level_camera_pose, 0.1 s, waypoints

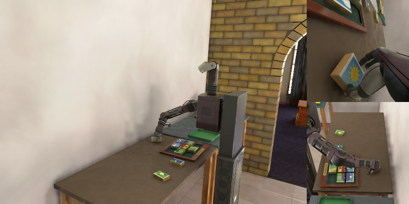R 48 727 1945, -43 90 0, 1 1 -100, 36, tips 13 5 104, 13 71 105, 5 36 54, -8 34 50, -18 34 44. Base. Camera 767, 1 21 98, 100 -3 0
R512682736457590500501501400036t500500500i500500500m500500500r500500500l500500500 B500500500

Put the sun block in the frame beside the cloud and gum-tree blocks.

R512676736460591503495500400022t501513499i501488500m500500499r500500498l500501498
